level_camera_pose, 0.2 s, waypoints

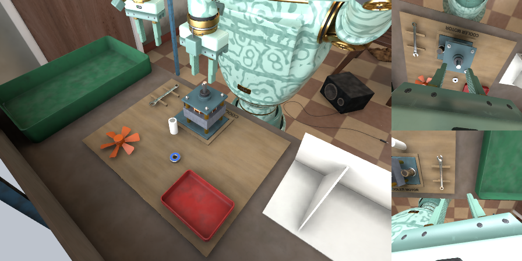R -158 363 696, 0 100 0, -90 0 44, 48. L 9 359 499, 0 100 0, 75 0 -66, 46. Base. Camera 1375, -2 76 65, 100 3 0
R461591424500600500410500544048 L502590375500600500575500434046 B500500500

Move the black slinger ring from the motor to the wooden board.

R461591424500600500410500543048 L502593374500600500575500434046
